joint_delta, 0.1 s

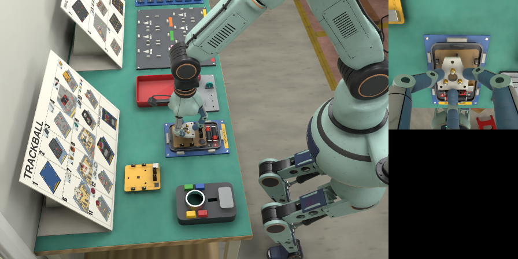R joints -8 20 108 -2 42 122, 439 65 70, 0 0 -100, -38 -93 0, 34, tips 0 -24 146, 22 13 146, -22 12 146. Torso joints 189. Base. Camera 385 809 972, 3 -63 -78, -100 -5 1

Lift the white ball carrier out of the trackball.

R451497500487507558485t500507498i490494496m511495496 B500500500
